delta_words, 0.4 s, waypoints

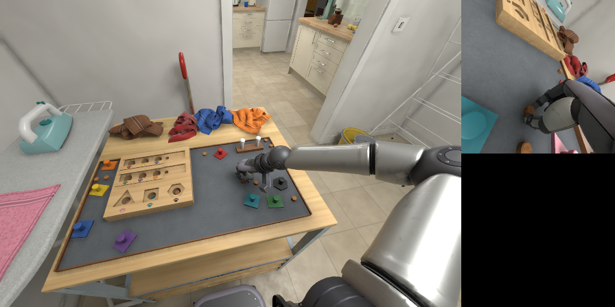R 48 526 361, -3 100 2, -84 -3 54, 5, tips 13 27 105, 13 52 106, 6 37 58, -8 35 51. Base. Head -12 47. Camera 1400, 0 73 68, 100 0 0

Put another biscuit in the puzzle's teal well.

R left 40 up 45 near 10 tipaway 3 tipright 2 close 5t500506499i501494499m500500501r500500500 B500500500
